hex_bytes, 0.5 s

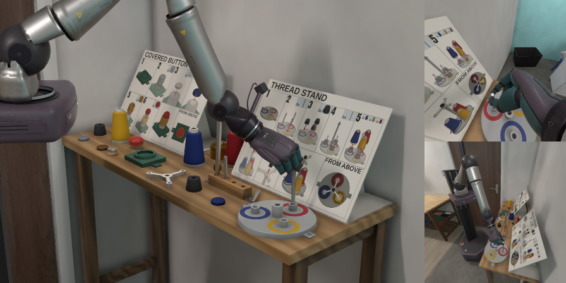R 199 545 1412, 41 81 41, 71 0 -71, 0, tips 15 34 124, 16 55 126, 7 44 65, -10 41 58, -21 39 53. Base. Camera 674, 0 32 95, 100 0 0

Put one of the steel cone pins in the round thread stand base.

7827FD8AF800800800FFF800800800800800800800800800800800800800800800800800800
